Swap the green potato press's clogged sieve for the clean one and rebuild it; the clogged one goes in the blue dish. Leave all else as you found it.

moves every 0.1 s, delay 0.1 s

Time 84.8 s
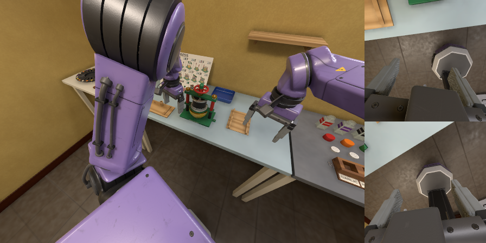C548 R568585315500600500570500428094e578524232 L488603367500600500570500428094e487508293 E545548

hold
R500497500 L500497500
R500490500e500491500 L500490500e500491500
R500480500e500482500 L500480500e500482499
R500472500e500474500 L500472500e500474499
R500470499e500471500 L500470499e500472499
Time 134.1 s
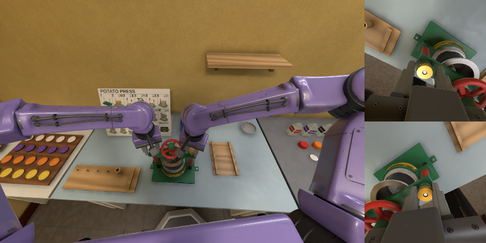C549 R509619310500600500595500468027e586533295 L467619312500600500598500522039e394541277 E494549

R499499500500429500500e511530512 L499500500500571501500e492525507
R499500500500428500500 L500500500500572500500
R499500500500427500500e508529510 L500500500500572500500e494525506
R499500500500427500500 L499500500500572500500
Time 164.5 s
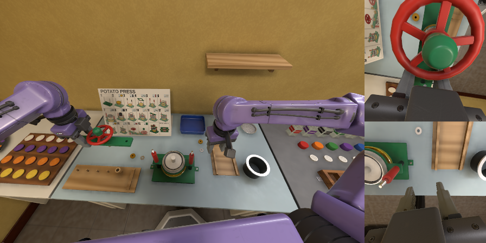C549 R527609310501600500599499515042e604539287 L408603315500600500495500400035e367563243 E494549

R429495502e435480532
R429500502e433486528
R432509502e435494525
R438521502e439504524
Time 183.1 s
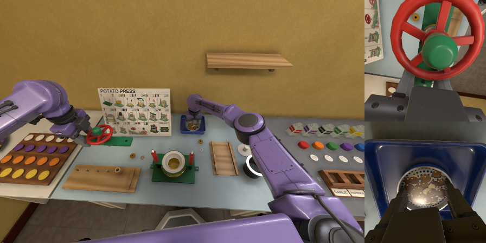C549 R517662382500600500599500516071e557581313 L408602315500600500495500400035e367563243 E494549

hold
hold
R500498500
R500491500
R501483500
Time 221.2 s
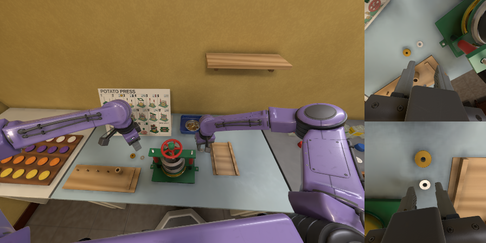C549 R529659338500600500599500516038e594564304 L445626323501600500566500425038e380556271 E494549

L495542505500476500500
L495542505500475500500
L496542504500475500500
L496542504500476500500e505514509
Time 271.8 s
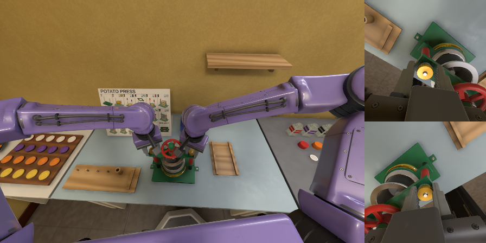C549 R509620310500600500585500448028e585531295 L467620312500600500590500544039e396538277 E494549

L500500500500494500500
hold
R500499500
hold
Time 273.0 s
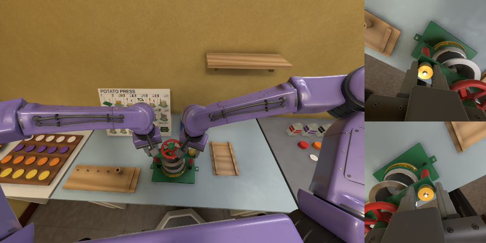C549 R509620310500600500595500467039e586534296 L467620312500600500597500523028e394541278 E494549

R501500500500432500500e511528511 L500500500500570500490e491526506
R500500500500431500500 L500500500500570500500
R500500500500443500500 L500500500500559500500
R500501500500463500500 L500501500500538500500
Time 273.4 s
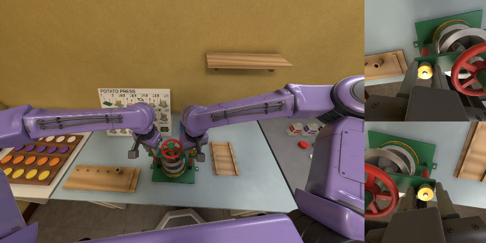C549 R509620310500600500587500549039e590544300 L467620312500600500582500443029e391550280 E494549

L500501500500519500500
R500500500
hold
hold
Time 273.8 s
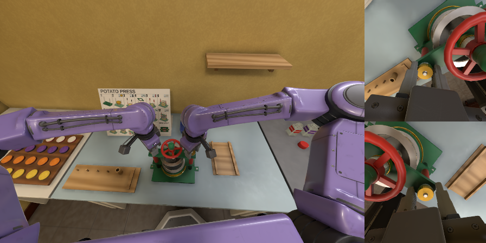C549 R509620310500600500573500568039e590545300 L467620312500600500567500426029e391551280 E494549

hold
hold
R500500500500502500500e501503501 L500501500500499500510e499503501
R500500500500506500500 L500501500500495500500e499502500
R500500500500519500500 L500500500500482500500e500497499
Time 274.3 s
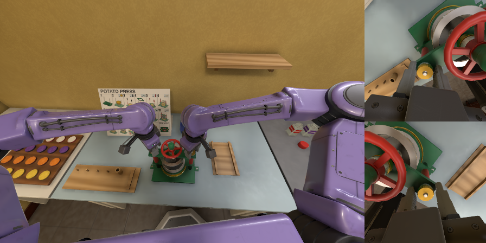C549 R509620310500600500574500567039e590545300 L467620312500600500567500426039e391551280 E494549

R500500500500534500500 L500499500500467500500
R500499499500550500500e494481493 L500499499500450500500e505483497
R500499499500560500500 L500500499500440500500
R500500500500566500500e491476490 L500500500500434500500e508478496
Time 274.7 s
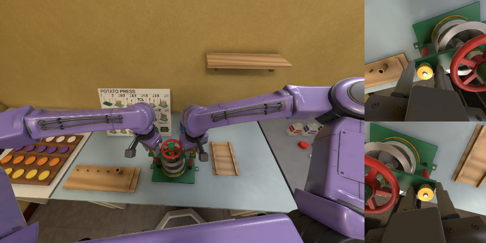C549 R509620310500600500594500535039e590542300 L467620312500600500589500455039e392549280 E494549

R500500500500568500500 L500500500500432500500
R500500500500568500500e489475488 L500500500500431500500e510477494
R500499500500565500500 L500499500500435500500
R500499500500547500500 L500499500500453500500
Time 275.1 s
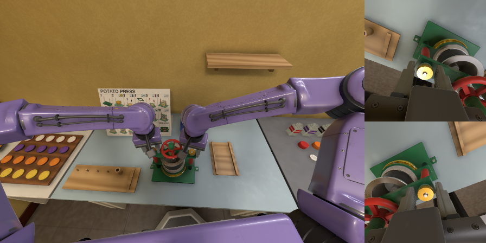C549 R509620310500600500588499453039e585532295 L467620312500600500593500537039e395539277 E494549

R500499500500527500500 L500499500500474500500
R500500500 L500500500500490500500
hold
hold
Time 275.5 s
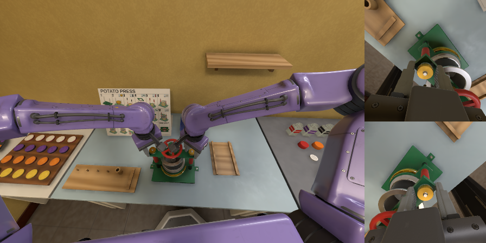C549 R510619310500600499575500434039e584529293 L467620312500600500582500558039e397536277 E494549

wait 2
R500499500 L500499500e498502501
R500493500e503500499 L500493500e498500499
R500485500e505497496 L500485500e498497496
R501471499e508493490 L499471499e498490490
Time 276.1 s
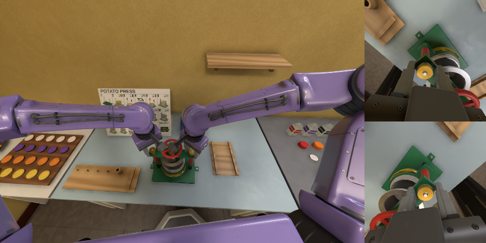C549 R509619310500600499575500434039e584529293 L467619312500600500582500558039e396537277 E494549

R502460498501499500500e510488485 L498460498500501500500e497486486
R507458496500496500500e515489482 L493458496500505500500e493487482
R512464493500491500500e519494483 L488464494500509500500e488493481
R520472489500485500500e526501483 L479472491500515501500e481500479
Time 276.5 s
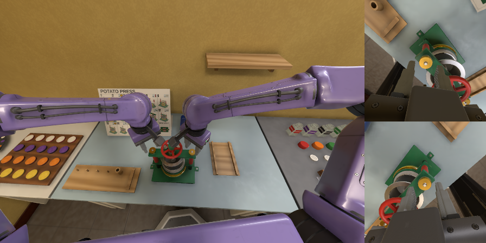C549 R510609310500600500576500435039e587526289 L467609312500600500582500557039e395534273 E494549

R525476486500481500500e532505482 L473476489500519501500e475506477
R530478483500478499500e535509481 L469478486500522500500
R531478482500478499500 L468479485500522500500
R530479482500478499500 L468480485500522500500
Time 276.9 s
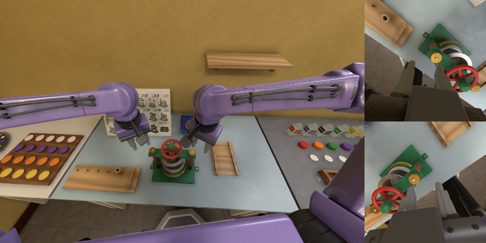C549 R517600306500600500586501450039e596527283 L459600309500600500591500540039e388534265 E494549

R528481484499480499500 L470481486500520501500
R523485487499483499500 L476485489499517501500
R517489490499488500500 L483489492499512501500
R510494495500493500500 L490494496
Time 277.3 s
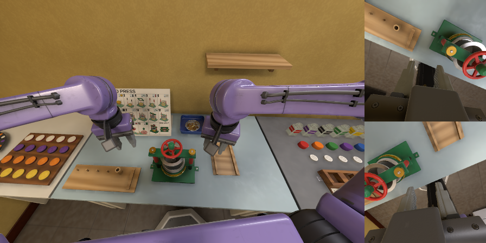C549 R526593300500600500596500471039e607531277 L450593304500600501598499518039e380538257 E494549

hold
L498499500500501500500
R500500500
hold
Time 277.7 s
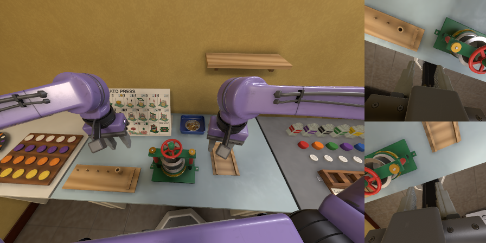C549 R529592299500600500597500477039e609532275 L447592303500600500599500513039e378539255 E494549

hold
hold
hold
hold
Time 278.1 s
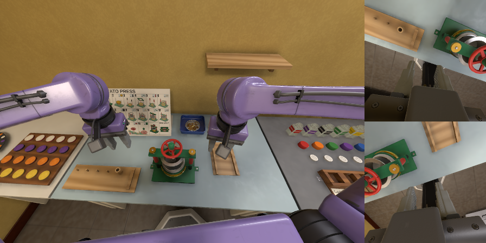C549 R529592299500600500597500477039e609532275 L447592303500600500599500512039e378539255 E494549

hold
hold
hold
hold
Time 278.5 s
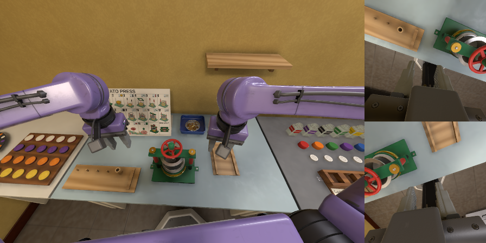C549 R529592299500600500597500477039e609532275 L447592303500600500599500512039e378539255 E494549

done
